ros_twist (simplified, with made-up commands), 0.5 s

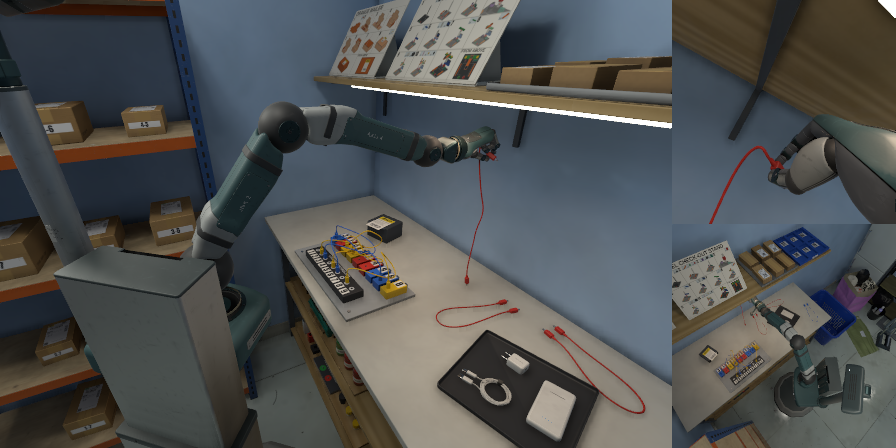R 548 -604 494, 60 -50 -62, 20 -65 73, 1, tips 15 35 124, 16 57 125, 7 45 63. Base. Camera -438 -438 742, 86 25 -45, 26 -96 -3

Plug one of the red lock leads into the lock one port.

twist: {linear: {x: 0.195, y: 0.072, z: -0.015}, angular: {x: -0.02, y: -0.02, z: 0.23}}
gripper: {position: 0.000}
thumb: {thumb_x: 0.000, thumb_y: 0.000, thumb_z: 0.000}
index: {index_x: 0.000, index_y: 0.000, index_z: 0.000}
middle: {middle_x: 0.000, middle_y: 0.000, middle_z: 0.000}
cmd_vel: {linear: {x: 0.000, y: 0.000}, angular: {z: 0.000}}
